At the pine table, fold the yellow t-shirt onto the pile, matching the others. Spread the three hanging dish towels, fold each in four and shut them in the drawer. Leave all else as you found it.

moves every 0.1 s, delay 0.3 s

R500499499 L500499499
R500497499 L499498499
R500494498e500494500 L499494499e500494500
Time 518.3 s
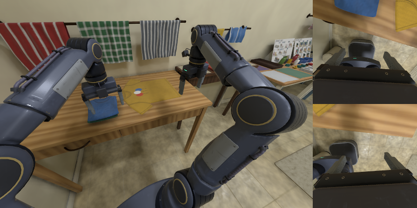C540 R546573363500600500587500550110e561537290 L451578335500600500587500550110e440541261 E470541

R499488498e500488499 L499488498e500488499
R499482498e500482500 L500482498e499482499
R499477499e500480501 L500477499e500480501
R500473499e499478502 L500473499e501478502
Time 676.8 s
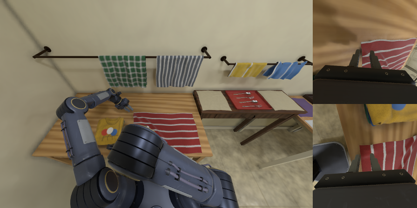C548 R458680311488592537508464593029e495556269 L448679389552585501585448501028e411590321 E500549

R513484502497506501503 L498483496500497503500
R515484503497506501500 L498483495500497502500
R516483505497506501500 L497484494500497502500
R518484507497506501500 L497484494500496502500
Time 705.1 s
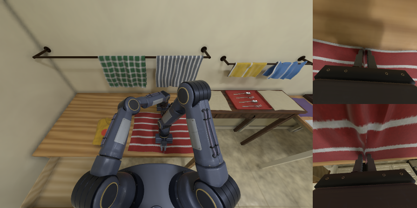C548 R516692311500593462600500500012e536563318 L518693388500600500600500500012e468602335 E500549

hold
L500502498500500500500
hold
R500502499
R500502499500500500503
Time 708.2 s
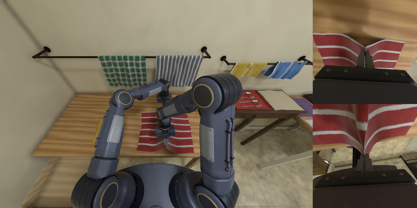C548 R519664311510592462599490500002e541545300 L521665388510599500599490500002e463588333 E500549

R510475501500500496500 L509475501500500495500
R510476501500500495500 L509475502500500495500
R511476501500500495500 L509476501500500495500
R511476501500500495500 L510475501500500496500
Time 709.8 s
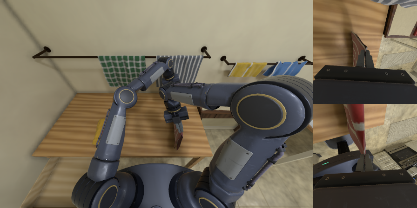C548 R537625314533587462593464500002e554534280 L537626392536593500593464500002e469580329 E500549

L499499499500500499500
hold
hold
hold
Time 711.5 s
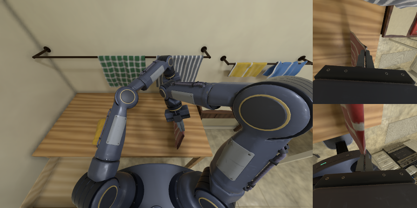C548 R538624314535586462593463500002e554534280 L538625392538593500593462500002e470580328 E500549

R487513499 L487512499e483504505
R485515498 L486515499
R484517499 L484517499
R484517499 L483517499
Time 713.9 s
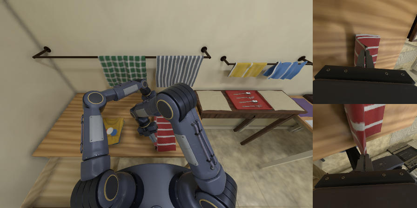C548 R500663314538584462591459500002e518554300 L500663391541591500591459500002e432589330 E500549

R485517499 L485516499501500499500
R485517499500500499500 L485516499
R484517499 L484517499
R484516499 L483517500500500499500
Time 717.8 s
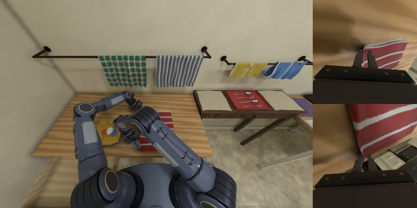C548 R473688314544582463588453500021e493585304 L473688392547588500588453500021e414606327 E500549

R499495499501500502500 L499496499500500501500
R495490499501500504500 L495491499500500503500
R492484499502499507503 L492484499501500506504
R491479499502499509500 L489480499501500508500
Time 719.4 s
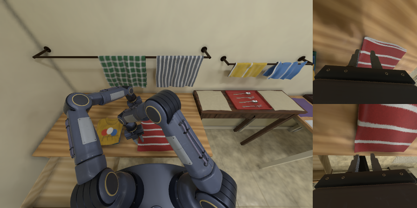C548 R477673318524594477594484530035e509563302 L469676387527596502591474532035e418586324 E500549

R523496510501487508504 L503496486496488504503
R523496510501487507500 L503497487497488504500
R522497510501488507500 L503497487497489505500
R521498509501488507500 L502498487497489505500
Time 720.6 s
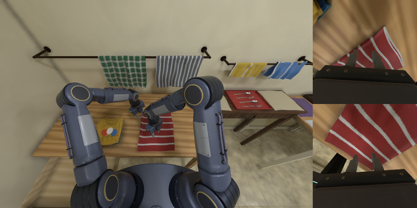C548 R503671332507599490564503577039e538552308 L471673371511599501563492577041e427569319 E500549

R524504516502486502500 L503503480499486502503
R524506516502486503500 L503504480499486503500
R522506517502486503500 L503505481499486503500
R521507516502486502500 L502506484499486503500
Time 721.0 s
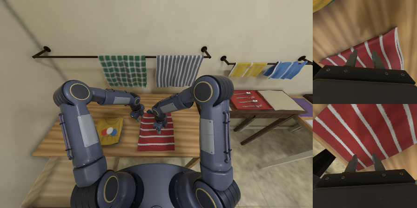C548 R513672339506600494547503588043e546553311 L472674363507600501546495588041e430564317 E500549

R520507515502486502503 L501506486499486502504
R519508514502486502500 L501507488499486502500
R516509513502486502500 L501508491499487502500
R513511511502487502500 L501509494499487502500
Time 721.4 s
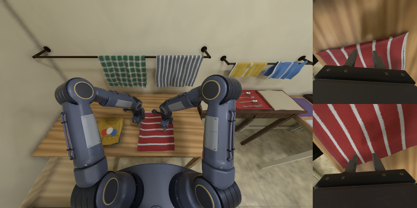C548 R522675346503600497528502596043e554555314 L473677356503600501528498596045e435561316 E500549

R511515509501489502500 L500512497500489502500
R509519507501491501500 L501516498500491501500
R506520505500494500500 L500517499500494500500
R504516503500496500500 L500514500500496500500
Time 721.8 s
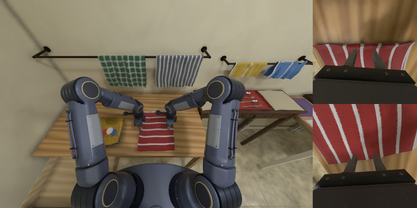C548 R528680352500600500509500600046e561559317 L473681353500600500509500600045e439560316 E500549

R502510501500498500500 L500508499500498500500
L500503499
R500500499
hold
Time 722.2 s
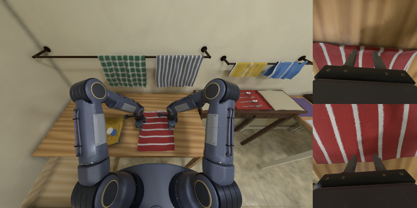C548 R530687354500600500501500600046e563564321 L473687353500600500501500600045e443563320 E500549

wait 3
R499499499
hold
hold
R500499499
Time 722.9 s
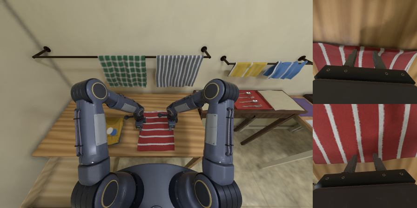C548 R530688354500600500501500600046e562565321 L473688353500600500500500600045e443564320 E500549

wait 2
R500501499 L500501499e497503502
R500502499 L501502499e498504503
R501504499 L501504498
R501505499 L501505498
R501506499 L500506498
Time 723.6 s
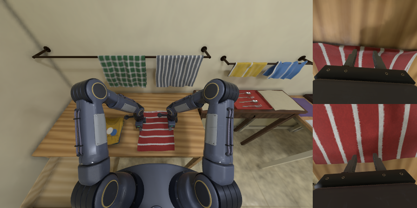C548 R530688354500600500501500600046e562565322 L473688353500600500500500600045e443564320 E500549

R501506499 L501506499
R501505499 L501506499
R501505499 L501505499
R501504499 L500503499
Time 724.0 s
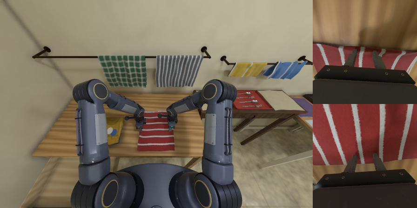C548 R530690354500600500501500600046e562567323 L473690352500600500500500600045e443566321 E500549

L500502498
R500502498500500500497
hold
hold
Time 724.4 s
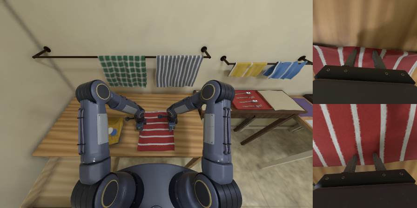C548 R531692354500600500501500600046e561568324 L474692352500600500500500600045e444567323 E500549

R501502499500499500490 L500502499500500500492
R501502499500499500495
R501502499500500500503
hold
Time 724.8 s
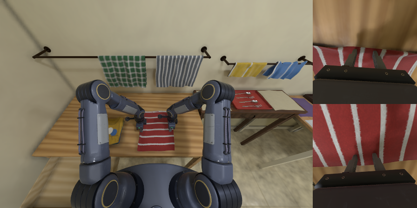C548 R531692354500600500501500600043e561568324 L474692353500600500500500600045e444567323 E500549

hold
hold
R500502498500500500492 L500502498500500500493
hold
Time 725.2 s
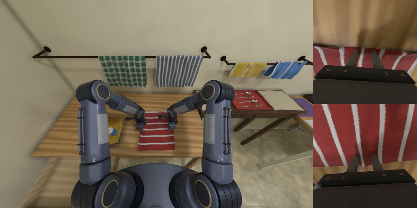C548 R531692354500600500500500600036e562568324 L474692353500600500500500600037e444567323 E500549

hold
hold
R501502499500500500493 L500502498500500500494
hold
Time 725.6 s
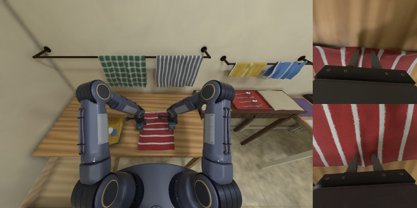C548 R531692354500600500500500600031e561568324 L474692353500600500500500600031e444567323 E500549

hold
hold
R500502499500500500493 L500502499500500500492
hold
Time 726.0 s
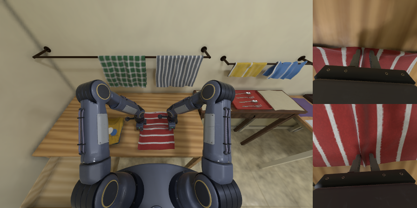C548 R531692354500600500500500600025e562568324 L474692353500600500500500600025e445567323 E500549

hold
hold
R500502499500500500494 L500502499500500500493
hold
hold
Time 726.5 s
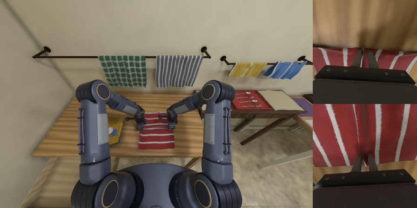C548 R531692354500600500500500600018e562568324 L474692353500600500500500600018e445567323 E500549

hold
R501502498500500500495 L500502498500500500496
hold
hold
hold
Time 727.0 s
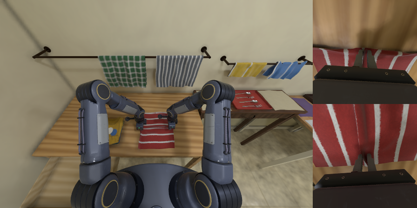C548 R531692354500600500500500600008e561568324 L474692353500600500500500600007e445567323 E500549

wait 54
R501497499 L500497499
R501492498 L499492499
R500486498500500499495 L500485500500500500495
R499480498 L500479500
R500476498 L500476500
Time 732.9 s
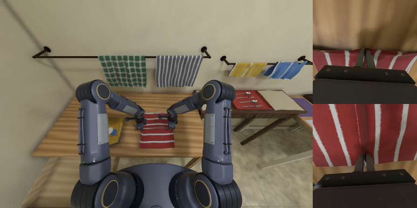C548 R531692354499600500500500600006e562567323 L474692352500600500501500600006e445567322 E500549

R500475498 L500475500
R501475498 L500475500e490489490
R500474498 L500474500
R500474498 L499475499
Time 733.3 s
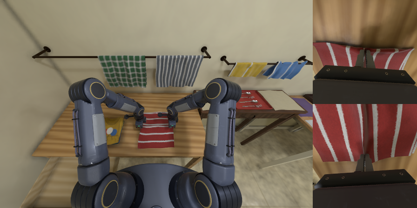C548 R531684353500600500500500600002e563563319 L474684353500600500500500600006e443562318 E500549

R500474497501500500500 L500474498
R500475497 L500474497501500500500
R500475497501500500500 L500474497
R500475497501500500500 L500475497501500500500
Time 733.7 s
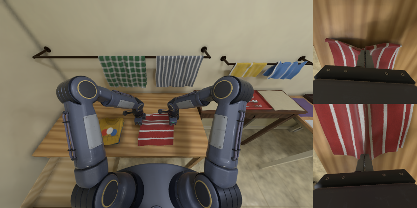C548 R531675353500600500500500600002e566557314 L473675353500600500500500600002e439557313 E500549

R500474496502500500500 L500474497502500500500
R500474496 L500475495
R500474495502500500500 L500475495502500500500
R500476494502500500500 L500476494502500500500
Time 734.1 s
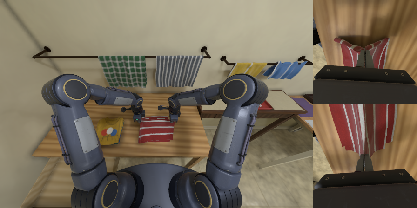C548 R531665352500600502500498600002e568551308 L473665352500600501500499600002e437551307 E500549

R500477493503500500500 L500476493502499500500
R500478492503500500500 L500477492503499500500
R500481492502500500500 L500481492503500500500
R500485493502500500500 L500486493
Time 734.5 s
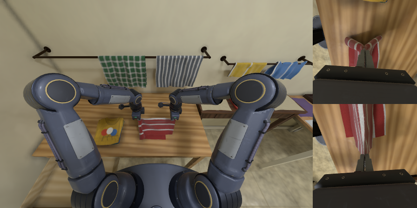C548 R531653350500600505500495600002e570546300 L473653351500600505501495600002e436546300 E500549

R500489496 L500490496501500500500
L500494498
R500498499
hold
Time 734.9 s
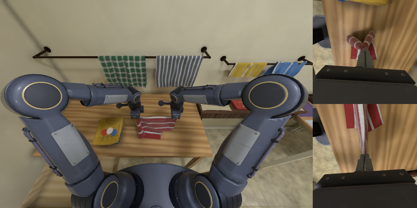C548 R531646348500600508500492600002e572542294 L473646348500600508500492600002e434542293 E500549

hold
hold
hold
hold
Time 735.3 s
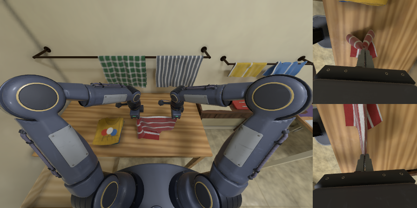C548 R531644347500600509500491600002e572541292 L473644348500600508500492600002e434541291 E500549

hold
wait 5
R496499495500502500500 L497499501500503500500
R491498491499506500500 L493498503499506501500
R485497487499509500500 L488497506499509501500
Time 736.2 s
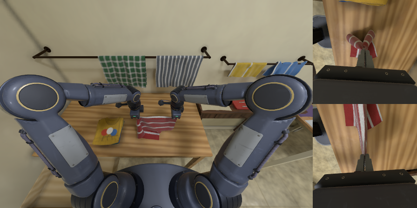C548 R531644347500600509500491600002e572541292 L473644348500600508500492600002e434541291 E500549

R481496485498511501500 L485496508498511500500e489506503
R478496482498513501500 L483496509498513500500e488507504
R476496482498515501500 L483496510498514501500e489507505
R476497483497515501500 L485497510498515501500e492506506
